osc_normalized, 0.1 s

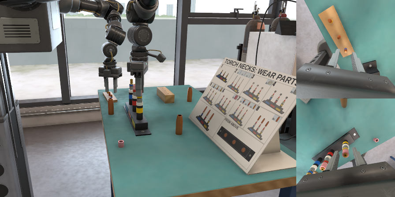R 421 -98 151, 0 0 -100, -38 -93 0, 42. L 343 260 60, 1 0 -100, 85 -53 1, 36. Base. Camera 240 -972 414, 23 92 -31, 97 -24 1

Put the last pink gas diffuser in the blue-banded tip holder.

[0.000, 0.000, 0.031, 0.000, 0.000, 0.000, 0.24, 0.000, 0.000, 0.000, 0.000, 0.000, 0.000, 0.34, 0.000, 0.000, 0.000]
